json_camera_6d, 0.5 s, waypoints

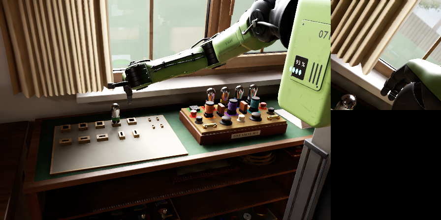R -139 -59 1060, -11 63 77, -19 -77 60, 47, tips 15 16 124, 23 77 126, 6 78 126, -10 41 66. Base. Camera 569, 3 -90 -43
{"arm": {"position": [-0.139, -0.059, 1.060], "rotation": [-0.975, 0.077, -0.207, -0.189, -0.775, 0.604], "gripper": 0.047, "thumb": [0.015, 0.016, 0.124], "index": [0.023, 0.077, 0.126], "middle": [0.006, 0.078, 0.126], "ring": [-0.010, 0.041, 0.066]}, "base": [0.000, 0.000, 0.000]}

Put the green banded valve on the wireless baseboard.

{"arm": {"position": [-0.138, -0.059, 1.060], "rotation": [-0.975, 0.075, -0.208, -0.189, -0.774, 0.605], "gripper": 0.047, "thumb": [0.015, 0.015, 0.124], "index": [0.023, 0.077, 0.126], "middle": [0.006, 0.078, 0.125], "ring": [-0.010, 0.041, 0.066]}, "base": [0.043, 0.000, 0.000]}
